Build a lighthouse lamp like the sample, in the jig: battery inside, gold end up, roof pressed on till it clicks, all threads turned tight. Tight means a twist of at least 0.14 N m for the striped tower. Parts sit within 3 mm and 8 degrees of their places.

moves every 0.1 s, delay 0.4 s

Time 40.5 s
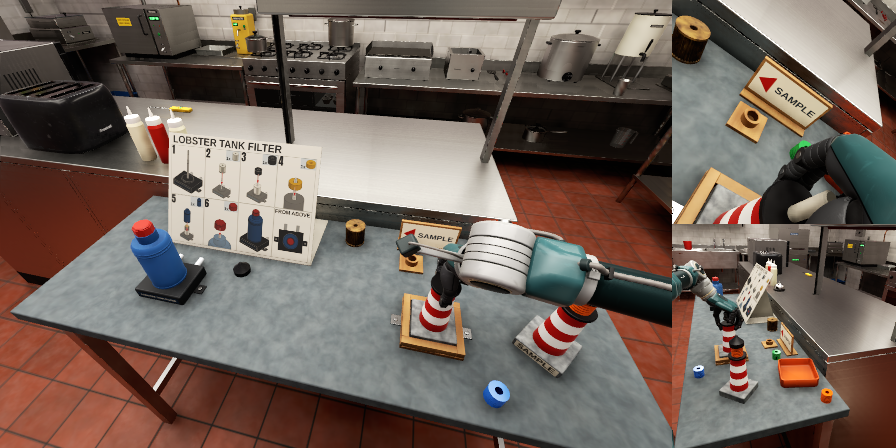C540 R552611337499600500539500592037t514522624i524573625m507575625r490542556l478541551e614558271

R499501498498520499500t510514498
R500501497498513499500
Rt513514498m499489498
hold
hold
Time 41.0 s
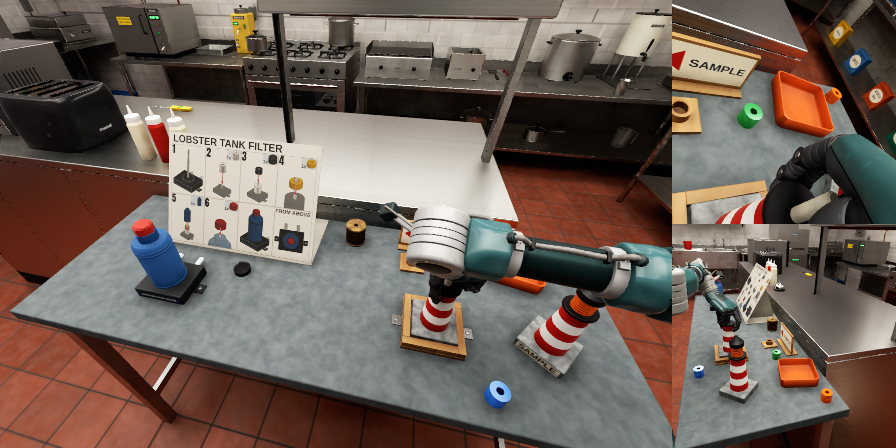C540 R552611337500600501583500556036t510523623i525572625m507576625r490543556l478542551e604558285

R498501498499502500500t509511498i498493499m499494498
Rt503504500i499498500m500498500
R499502498500502500500t500499500i500501500m500501500
R499502498500503500500t500498500i500501500m500501500
Rt501498500i500502500m500501500e496479503
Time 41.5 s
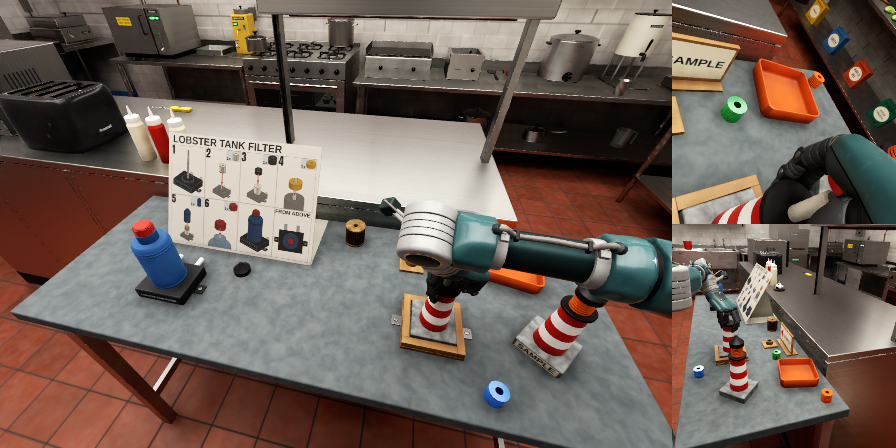C540 R552611337500600500589500546037t511522624i525573625m507575625r489543556l478542551e602558288

R498499499t501498500i500502500m500502500
R499492499500499499500t501494500i500505500m500505500r500499501l500499501
R499482499500496499500t502489500i499511499m499512499r500499502
R499472499500493500500t503487501i499511500r500500505l501498505e500443493
R500464500500490500500i499507500m499506500r500499504l501499504e503439488
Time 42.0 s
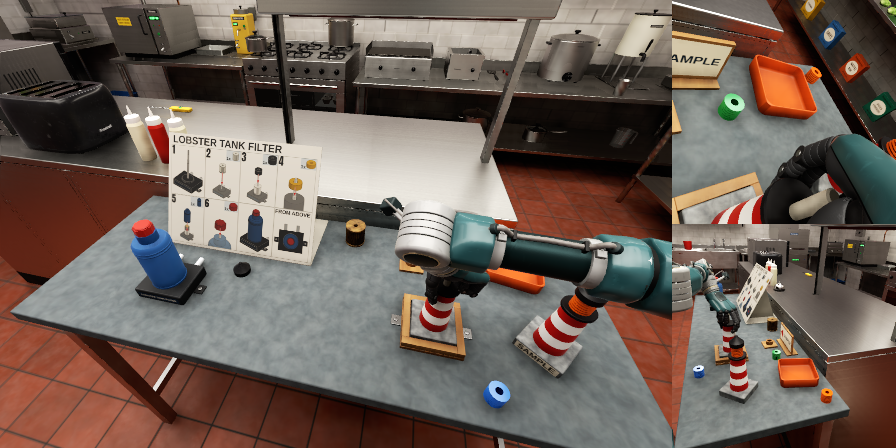C540 R552612337500600500590500544043t511520624i525577626m507577626r489543556l478542551e601558288

R504454501499488499500r500499507l501498504e507458483
R510455504498486499500t501499500l501500504e511481481
R525468513497486498500r500499503e516494478
R538483521496486497500r500500502l500500502e519502476
R545492524496485496500l500500501e518505476
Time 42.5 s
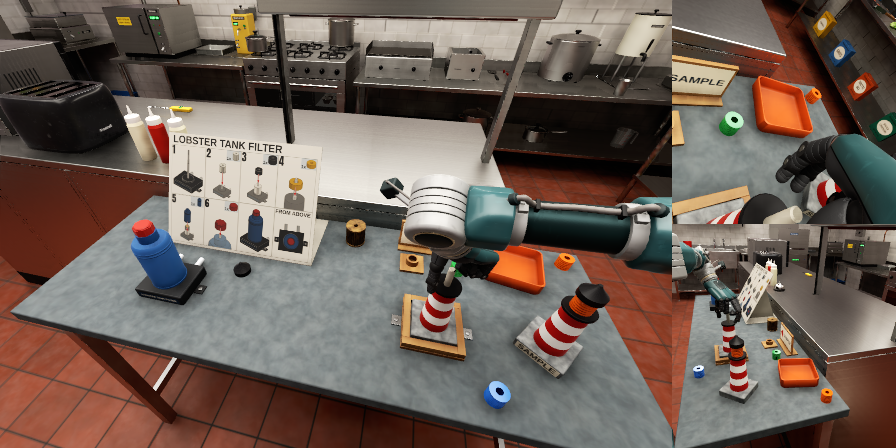C540 R552596337501600500583500556069t514505625i524588625m506589625r490541562l478539556e603540284

R546494524497485496500e516507478
R545495523498485495500e514512482
R545496523498485495500e512511484
R546497523498485495500e508507488
R546499523498485495500
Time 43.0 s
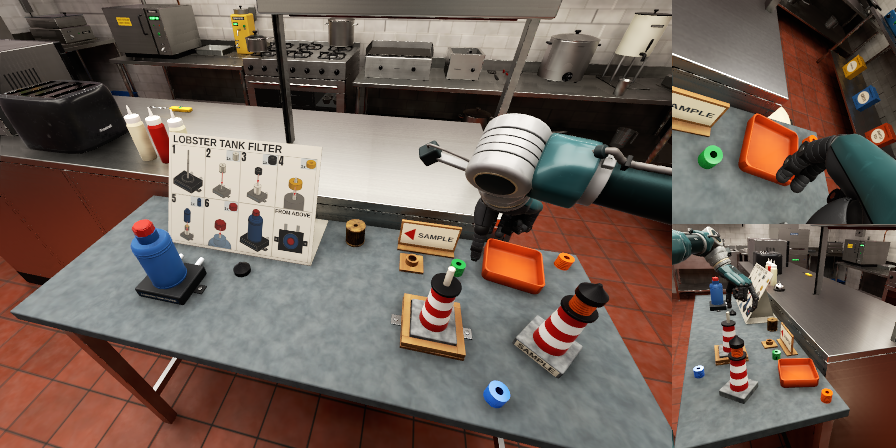C540 R572586347506600493565501576068t515505625i524588625m506589625r490541566l478539559e611539272

R545502523498485495500
R545506523498485495500
R543513523499486495500
R541520521500486495500
R539527519500485494500e500508503
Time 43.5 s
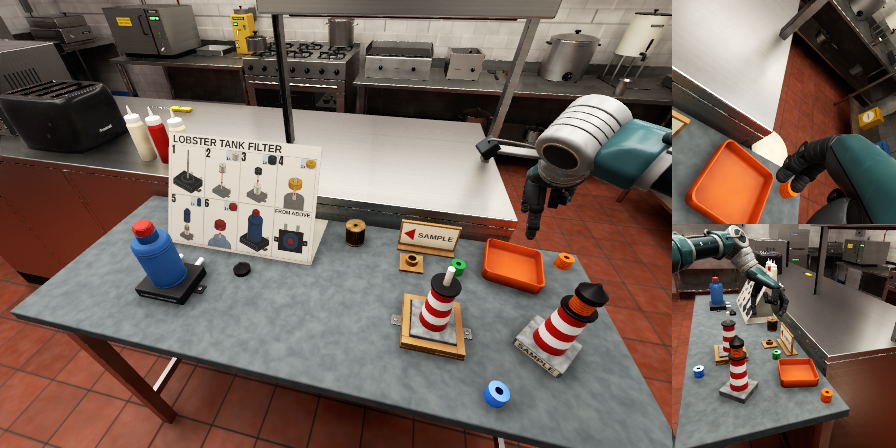C540 R598586359517598491542501591068t515505625i524588625m506589625r490541566l478539559e615543266

R536532518500485494500
R533536517500485495500
R531540515500485495500
R528542514501485495500
R525543513501485495500
